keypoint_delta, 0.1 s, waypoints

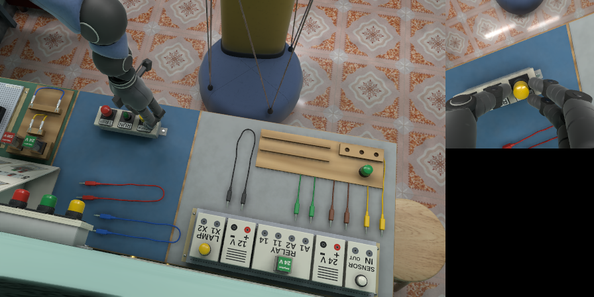R -233 863 417, 0 100 0, 82 0 -57, 27, tips 0 -25 177, 15 24 178, -15 24 178. Base. Camera 949, -2 94 34, 100 2 0

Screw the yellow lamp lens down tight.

R501500498495499474502500527t500500500i500500500m500499500 B500500500
